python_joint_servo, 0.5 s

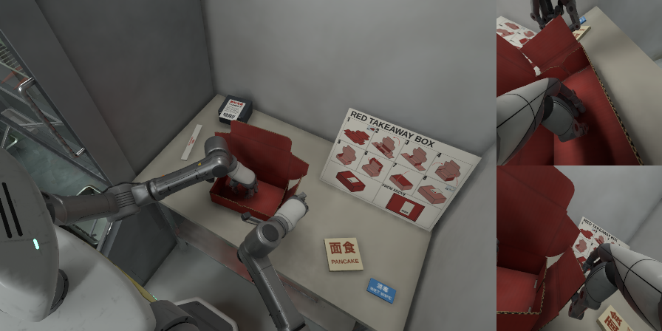R joints 14 32 -51 115 -28 -75 81, 582 -168 913, 44 1 -90, 87 -25 42, 26, tips 15 22 123, 17 81 123, 7 47 80, -11 44 71. L joints 29 14 -33 93 42 -81 -28, 591 43 821, -4 12 -99, -31 94 13, 21, tips 16 -32 134, 25 -70 135, 6 -70 135, -12 -70 132. Torso joints 811. Base. Camera 119 -300 1827, 48 32 -82, 53 -85 -2
right.servo_j([0.253, 0.550, -0.882, 2.015, -0.485, -1.317, 1.418])
right.gripper.move(0.026)
right.move_thumb(0.015, 0.022, 0.123)
right.move_index(0.017, 0.081, 0.123)
right.move_middle(0.007, 0.047, 0.080)
right.move_ring(-0.011, 0.044, 0.071)
left.servo_j([0.502, 0.237, -0.576, 1.617, 0.732, -1.409, -0.486])
left.gripper.move(0.021)
left.move_thumb(0.016, -0.032, 0.134)
left.move_index(0.025, -0.070, 0.135)
left.move_middle(0.006, -0.070, 0.135)
left.move_ring(-0.012, -0.070, 0.132)
torso.move(0.811)
base.move(0.000, 0.000, 0.000)

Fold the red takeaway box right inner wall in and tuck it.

right.servo_j([0.253, 0.624, -0.854, 2.035, -0.303, -1.148, 1.429])
right.gripper.move(0.025)
right.move_thumb(0.015, 0.023, 0.122)
right.move_index(0.016, 0.082, 0.124)
right.move_middle(0.006, 0.047, 0.080)
right.move_ring(-0.011, 0.044, 0.070)
left.servo_j([0.496, 0.236, -0.590, 1.597, 0.725, -1.406, -0.493])
left.gripper.move(0.030)
left.move_index(0.029, -0.086, 0.138)
left.move_middle(0.006, -0.069, 0.136)
torso.move(0.809)
